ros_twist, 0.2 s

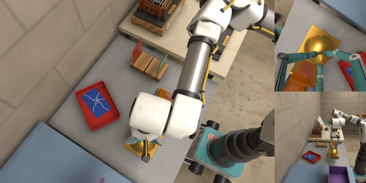R 450 258 190, 2 0 -100, 100 -5 2, 11, tips 0 -12 198, 11 6 198, -10 5 198. Base. Camera 409 376 872, 19 -35 -92, -88 -48 0

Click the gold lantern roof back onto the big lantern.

twist: {linear: {x: 0.002, y: -0.016, z: 0.241}, angular: {x: 0.01, y: -0.05, z: 0.00}}
gripper: {position: 0.000}
thumb: {thumb_x: 0.000, thumb_y: 0.000, thumb_z: 0.000}
index: {index_x: 0.000, index_y: 0.000, index_z: 0.000}
middle: {middle_x: 0.000, middle_y: 0.000, middle_z: 0.000}
cmd_vel: {linear: {x: 0.000, y: 0.000}, angular: {z: 0.00}}
